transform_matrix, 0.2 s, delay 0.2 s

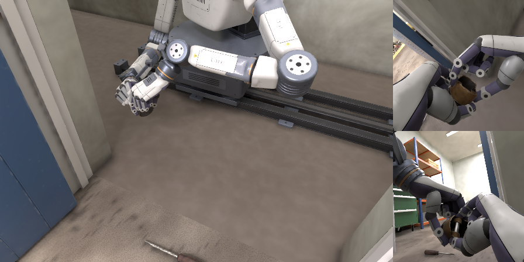R 480 200 217, -2 97 -25, 66 20 73, 21, tips 10 22 124, 16 70 125, 6 45 63, -10 43 56, -22 42 51. L 486 222 202, 12 -4 -99, -98 12 -12, 24, tips 27 -19 124, 19 -69 125, 6 -46 61, -10 -43 56, -22 -42 51. Base. Camera 744 891 746, -42 -61 -67, -82 57 1
right matrix: -0.755 0.655 -0.016 0.480 0.151 0.198 0.968 0.200 0.638 0.729 -0.249 0.217; gripper: 0.021; thumb: 0.010 0.022 0.124; index: 0.016 0.070 0.125; middle: 0.006 0.045 0.063; ring: -0.010 0.043 0.056; little: -0.022 0.042 0.051
left matrix: -0.128 -0.984 0.120 0.486 -0.991 0.125 -0.039 0.222 0.024 -0.124 -0.992 0.202; gripper: 0.024; thumb: 0.027 -0.019 0.124; index: 0.019 -0.069 0.125; middle: 0.006 -0.046 0.061; ring: -0.010 -0.043 0.056; little: -0.022 -0.042 0.051
base: 0.000 0.000 0.000

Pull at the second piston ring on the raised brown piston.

right matrix: -0.755 0.655 -0.010 0.483 0.151 0.190 0.970 0.191 0.638 0.731 -0.242 0.222; gripper: 0.006; thumb: 0.020 0.063 0.107; index: 0.021 0.033 0.108; middle: 0.006 0.044 0.063; little: -0.021 0.041 0.052
left matrix: -0.129 -0.984 0.123 0.487 -0.992 0.127 -0.021 0.236 0.006 -0.124 -0.992 0.194; gripper: 0.009; thumb: 0.019 -0.054 0.113; index: 0.020 -0.039 0.113; middle: 0.006 -0.044 0.063; ring: -0.011 -0.043 0.056
